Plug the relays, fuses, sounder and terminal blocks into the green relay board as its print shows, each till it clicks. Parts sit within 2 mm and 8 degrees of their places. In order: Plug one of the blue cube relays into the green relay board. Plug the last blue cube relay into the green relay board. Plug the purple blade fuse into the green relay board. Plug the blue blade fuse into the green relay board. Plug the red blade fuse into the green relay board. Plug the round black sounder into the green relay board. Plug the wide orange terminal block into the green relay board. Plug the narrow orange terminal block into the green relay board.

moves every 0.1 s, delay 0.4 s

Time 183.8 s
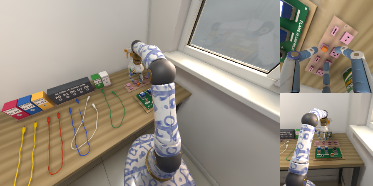C546 R495617398499600499444500583052t500466646i529517647m470517646e520547320

hold
R500500500
hold
hold
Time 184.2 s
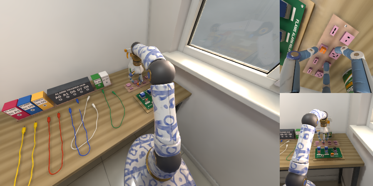C546 R495619399499600500444499583052t500466646i529517647m470517646e520547321

hold
R500504500t500505500i496498500m503498500
R500508500
R500510500500501500500t500505500i496498500
R500509500t500505500i496497500m503498500
Rt500505500i496497500m503498500
Rt500505500i496497500m503498501
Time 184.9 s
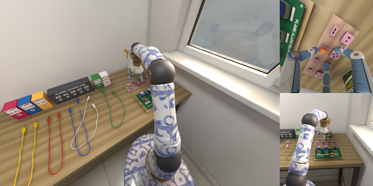C546 R495620399499600500444499583049t500468646i528516647m471517646e520547321

R501500500t500502500i496498500m503498501
Rt500499500i496498500m504498500
R500500500i496498500m505497500
Ri496498500m505497500
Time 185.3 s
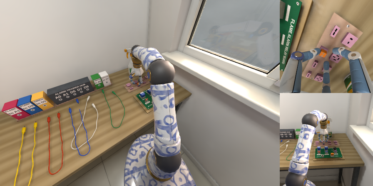C546 R495623398499600500445499583039t500474647i523513647m475515646e520548321

Ri496498500m504497500
Ri496498500m505497500
Ri496498500m505497500
Ri496497500m505498500
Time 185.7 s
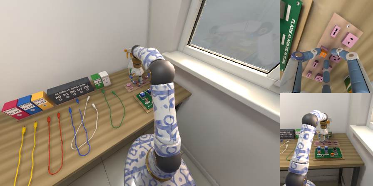C546 R495623398499600500445499583033t500474647i520511647m478513647e520548321

Ri495497500m505497500
Ri495497500m505497500
Ri495497500m505497500
Ri495497500m505497500
